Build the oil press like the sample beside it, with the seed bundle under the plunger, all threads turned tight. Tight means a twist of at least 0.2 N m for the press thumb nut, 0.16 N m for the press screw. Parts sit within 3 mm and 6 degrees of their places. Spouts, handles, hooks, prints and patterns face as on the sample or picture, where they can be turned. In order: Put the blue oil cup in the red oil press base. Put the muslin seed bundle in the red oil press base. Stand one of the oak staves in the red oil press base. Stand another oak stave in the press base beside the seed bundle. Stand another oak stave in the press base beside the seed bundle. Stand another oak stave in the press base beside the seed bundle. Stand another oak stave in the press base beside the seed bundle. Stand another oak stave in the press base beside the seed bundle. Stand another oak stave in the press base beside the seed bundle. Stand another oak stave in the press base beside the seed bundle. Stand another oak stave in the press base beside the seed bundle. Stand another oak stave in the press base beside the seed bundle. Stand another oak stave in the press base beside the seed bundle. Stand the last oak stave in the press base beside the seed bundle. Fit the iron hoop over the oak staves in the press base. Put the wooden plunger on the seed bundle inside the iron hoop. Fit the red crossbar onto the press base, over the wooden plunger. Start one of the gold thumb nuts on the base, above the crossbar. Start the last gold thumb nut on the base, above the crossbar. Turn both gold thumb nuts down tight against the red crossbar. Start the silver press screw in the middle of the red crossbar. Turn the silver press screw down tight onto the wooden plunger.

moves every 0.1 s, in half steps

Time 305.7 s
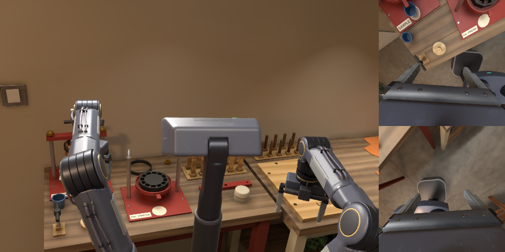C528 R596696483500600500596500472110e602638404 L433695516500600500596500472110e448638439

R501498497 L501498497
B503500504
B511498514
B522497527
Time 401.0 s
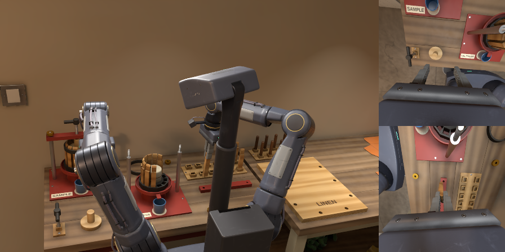C528 R533709578495600497457500590007e600646535 L437700525500600500595500530062e454638449

R403474421498490504500
R393474432498490504500
R387476449496490505500
R384478461498490504500
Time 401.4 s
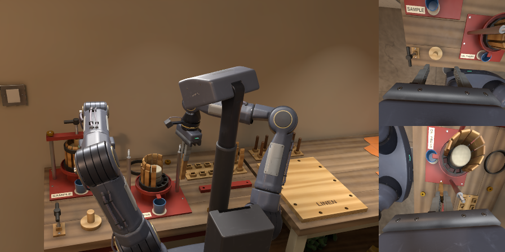C528 R507703562493600495450501586007e588647542 L437700526500600500595500530062e454638449

R389484469499492506500
R410496474499494506500
R441514485
R474532494501498502500
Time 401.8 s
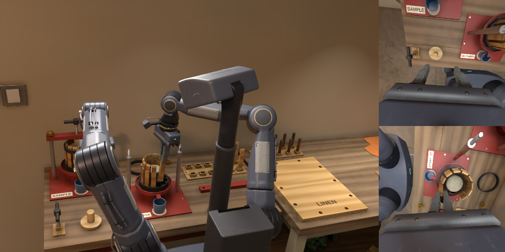C528 R489704558491599494447500584007e572650550 L437700525500600500596500530062e454638449

R493532497e495512513
R502516499
hold
R502498499
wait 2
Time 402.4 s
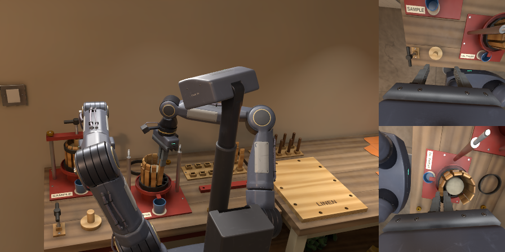C528 R489708558491599494446500584007e572652551 L437700525500600500595500530062e454639449

hold
R504500499
hold
hold
R502498499
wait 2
R502504499
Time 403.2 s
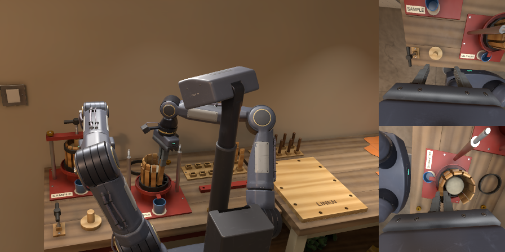C528 R489708558491599494446500584007e572652551 L437700525500600500595500530062e454639449

R503508498
R504506499
R506502501
R507500503
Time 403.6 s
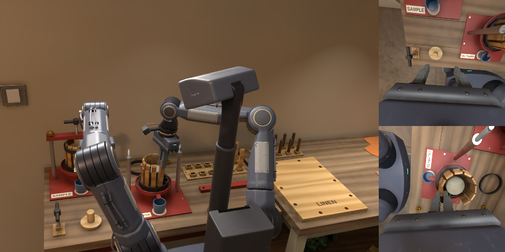C528 R489709558491599494446500584007e573652551 L437700525500600500595500530062e454639449

R508500502
R504504499504500495500
R498508497508500490500
R493512493508500487500
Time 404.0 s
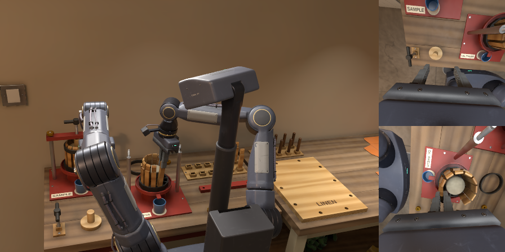C528 R489710558493600496446500584007e571652551 L437700525500600500595500530062e454639449

R493514493507500488500
R494514495504500492500
R495512493504500495500
R498508494
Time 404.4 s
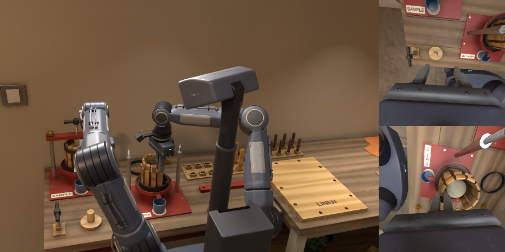C528 R488713557500600500446500584007e566653551 L437700525500600500596500530062e454639449

hold
hold
R501500497498500501510
hold
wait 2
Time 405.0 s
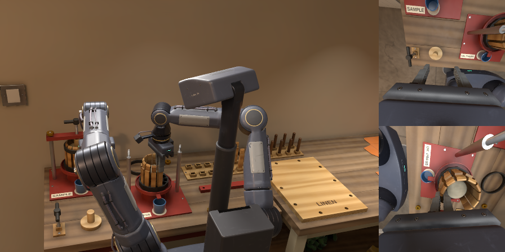C528 R488713557501600500446500584007e565653551 L437700525500600500595500530062e454639449

hold
hold
R503488501
R503470501
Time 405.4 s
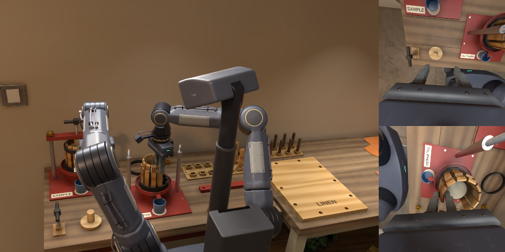C528 R487713557501600500446500584017e565653551 L437700525500600500595500530062e454639449

R503448501
R507426503
R520420515500502500507
R539428536500504500500
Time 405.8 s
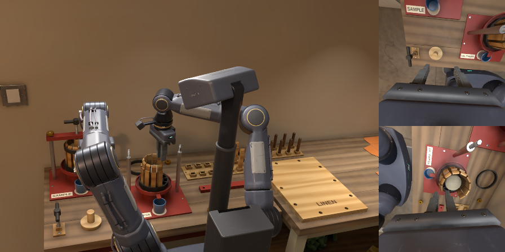C528 R489699559500600500447500585017e566650548 L437700525500600500595500530062e454639449

R559446559500506500500
R576464576501508502500
R582484582500508500500e553504507
R586496584500508500500
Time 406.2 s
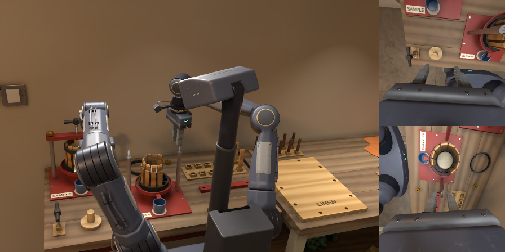C528 R504690574500600500451500587024e576649548 L437700525500600500596500530062e454638449

R586508587502510499500
R585516585502510499500
R585524585500508500500
R584526583500508500500
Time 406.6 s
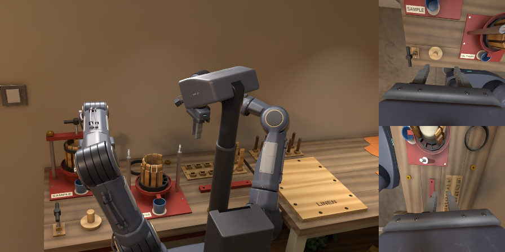C528 R522694593500600500457500590024e585651549 L437700525500600500595500530062e454638449

R584528583502510499500
R584528583502510499500
R584530583500510500500e522530526
R582530582500508500500e517534532
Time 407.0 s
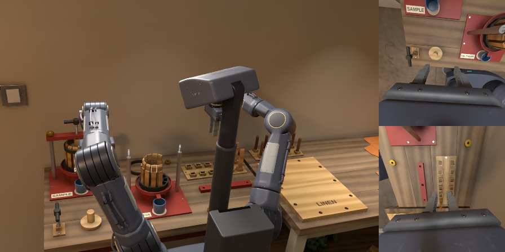C528 R541700612500600499464500593024e591656554 L437700525500600500595500530062e454638449

R579534577502508499500e513534530
R575540575502508499500
R557548558502506499500
R535554534
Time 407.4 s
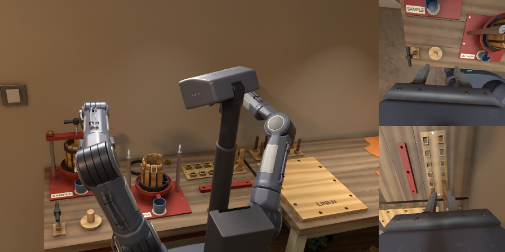C528 R556709628500600500469500595024e593664560 L437700526500600500595500530062e454639449

R518558516500502500500
R509560506
R503558501
R499548498
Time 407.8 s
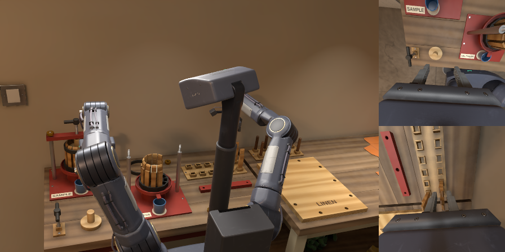C528 R559721630500600499470501595024e596667562 L437700526500600500596500530062e455639449

R501532497
R501512497
hold
hold
hold
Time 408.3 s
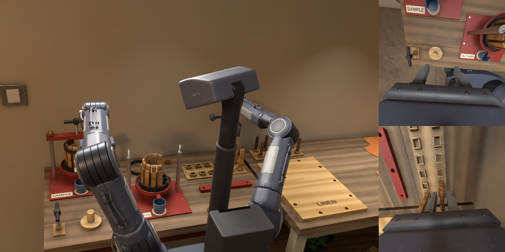C528 R559727630500600499470501595024e597668562 L437700525500600500595500530062e454639449

hold
R499496498
hold
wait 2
R501500497500500500476
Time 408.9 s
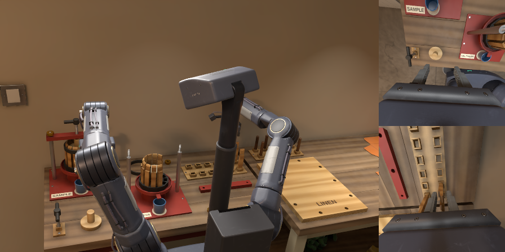C528 R559727630500600499470501595024e597668562 L437700526500600500595500530062e454639449

hold
R501498497
hold
hold
